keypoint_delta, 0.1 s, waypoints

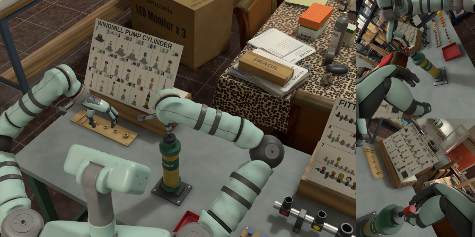R -38 887 888, 0 100 0, 9 0 100, 16, tips 13 25 105, 20 56 106, 6 52 104. L -249 893 910, 0 100 1, -100 0 -7, 46, tips 13 -10 105, 20 -69 105, 5 -69 105. Base. Camera 1214, -1 69 72, 100 1 0

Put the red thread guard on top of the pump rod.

R500501500499499496500499505t500497500i500501499m500503501 L499500500497500499506500500t500500500i500499500m500500500 B500500500
